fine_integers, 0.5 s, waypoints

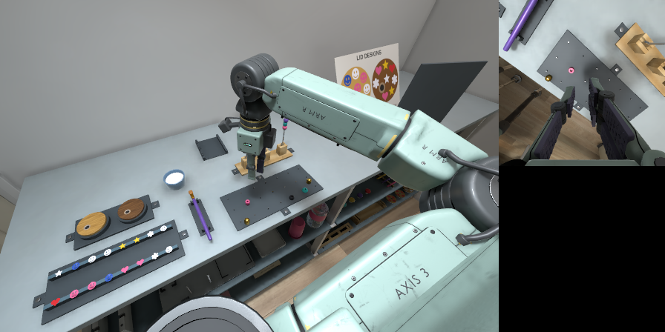R 558 -224 130, 1 -1 -100, 67 -74 1, 20. Base. Head -28 45. Camera 228 -38 524, 63 -33 -71, -46 -89 0
55759,-22385,13001,29251,11190,29,2030,0,0,0,-4820,7858

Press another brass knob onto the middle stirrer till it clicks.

49524,-17036,5464,29476,10886,7,2032,-7,-16,0,-4814,7857
